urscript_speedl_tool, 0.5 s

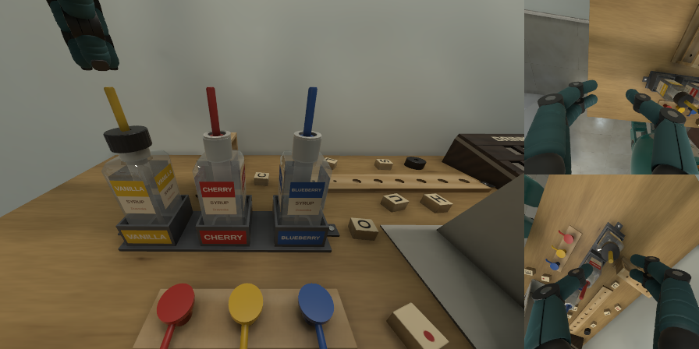R -158 -20 200, -2 100 2, -63 -3 78, 53, tips 0 -36 145, 12 34 147, -12 34 146. L -368 -41 249, 0 100 0, 100 0 8, 40, tips 0 29 145, 12 -28 147, -12 -28 146. Base. Head 0 30. Camera 218, 0 50 87, 100 0 0

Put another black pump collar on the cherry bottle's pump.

speedl(in_tool([0.000, 0.000, 0.000, 0.00, 0.00, 0.00]), a=5) # right
rq_move(147) # right
set_thumb([0.000, 0.000, 0.000]) # right
set_index([0.000, 0.000, 0.000]) # right
set_middle([0.000, 0.000, 0.000]) # right
speedl(in_tool([0.000, 0.000, 0.000, 0.00, 0.00, 0.00]), a=5) # left
rq_move(173) # left
set_thumb([0.000, 0.000, 0.000]) # left
set_index([0.000, 0.000, 0.000]) # left
set_middle([0.000, 0.000, 0.000]) # left
set_base([0.000, 0.000, 0.000])
set_head([0.00, 0.00])
